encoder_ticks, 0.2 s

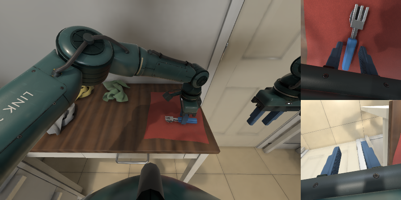R joints 125 80 -121 116 -83 91 35, 370 -376 949, -1 0 -100, 0 100 0, 43. L joints 106 -18 -120 63 120 -68 156, 445 -142 877, 1 0 -100, 100 -9 1, 34. Torso joints 343. Base. Head 0 42. Camera 113 0 1278, 74 0 -67, 0 -100 0
3473,2958,670,3371,1105,3085,2444,43,3250,1848,688,2766,3415,1275,3820,34,343,0,0,2048,2048,2525

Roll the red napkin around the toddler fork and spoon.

3473,2958,670,3372,1105,3085,2444,43,3261,1853,698,2771,3418,1265,3821,34,343,0,0,2048,2048,2525
